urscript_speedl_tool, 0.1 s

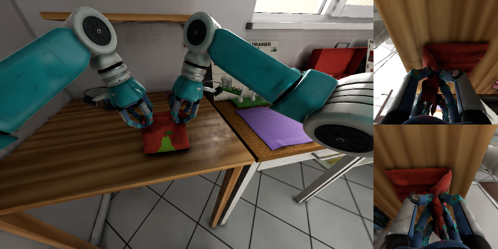R -22 216 315, -27 96 -6, -52 -20 -83, 7, tips 0 -11 121, 9 0 121, 0 10 121, -10 0 121. L -121 214 295, 27 96 5, -81 20 55, 6, tips 0 10 120, 10 0 121, 0 -10 121, -10 0 121. Base. Head -11 37. Camera 1077, 0 60 80, 100 0 0

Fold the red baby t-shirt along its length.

speedl(in_tool([-0.037, -0.015, -0.046, -0.07, 0.02, 0.02]), a=5) # right
rq_move(255) # right
set_thumb([0.000, 0.000, 0.000]) # right
set_index([0.000, 0.000, 0.000]) # right
set_middle([0.000, 0.000, 0.000]) # right
set_ring([0.000, 0.000, 0.000]) # right
speedl(in_tool([-0.039, 0.022, -0.047, 0.05, 0.07, -0.02]), a=5) # left
rq_move(255) # left
set_thumb([0.000, 0.000, 0.000]) # left
set_index([0.000, 0.000, 0.000]) # left
set_middle([0.000, 0.000, 0.000]) # left
set_ring([0.000, 0.000, 0.000]) # left
set_base([0.000, 0.000, 0.00])
set_head([0.00, 0.00])
